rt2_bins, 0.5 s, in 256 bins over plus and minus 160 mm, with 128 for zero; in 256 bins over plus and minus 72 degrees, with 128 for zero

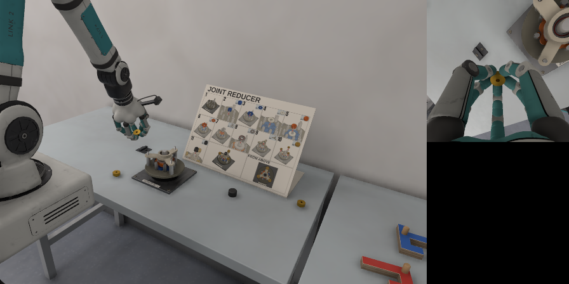R 520 110 134, 41 10 -91, -90 19 -39, 20, tips 0 -18 146, 17 -5 146, 10 15 145, -11 14 146, -17 -5 146. Base. Camera -175 -571 565, 79 43 -43, 50 -86 5

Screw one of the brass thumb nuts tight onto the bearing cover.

0 111 36 128 120 158 115 247 128 128 128 128 128 128 128 128 128 128 128 128 128 128 128 128 128 128
